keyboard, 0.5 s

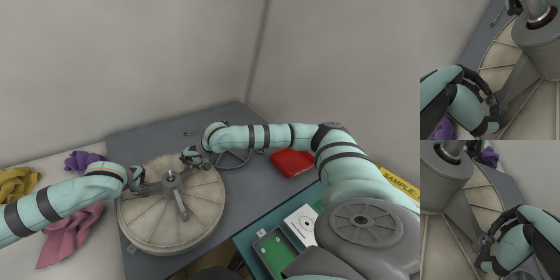R -49 494 386, 1 100 -1, -89 1 46, 10, tips 14 23 90, 16 55 91, 6 37 58. L -209 492 295, -1 100 -1, 5 -1 -100, 10, tips 14 -23 90, 16 -55 91, 6 -36 60. Base. Head -30 38. Camera 560, 3 68 73, 100 -5 0

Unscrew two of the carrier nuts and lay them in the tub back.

R> d2 r1 e60 x7 thumb 1 5 0 index -1 -4 0 middle 0 0 4 L> d1 w1 e60 x7 thumb 1 -4 1 index -1 5 0 middle -1 0 1
